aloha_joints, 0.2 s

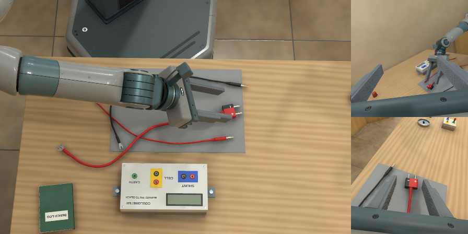R joints 67 64 -86 111 -84 32 -28, 604 -211 828, 34 68 -65, 89 -45 0, 60. L joints 31 23 -4 129 -97 69 -24, 559 78 1101, 37 -92 -7, -92 -36 -16, 128. Torso joints 642. Camera 912 -635 1997, -28 25 -93, 63 77 2
[0.542, 0.407, -0.062, 2.248, -1.689, 1.213, -0.426, 1.00, 1.174, 1.114, -1.499, 1.940, -1.472, 0.556, -0.482, 0.47, 0.642]

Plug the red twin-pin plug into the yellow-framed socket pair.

[0.542, 0.407, -0.062, 2.248, -1.689, 1.213, -0.427, 1.00, 1.164, 1.092, -1.504, 1.918, -1.488, 0.545, -0.483, 0.47, 0.642]
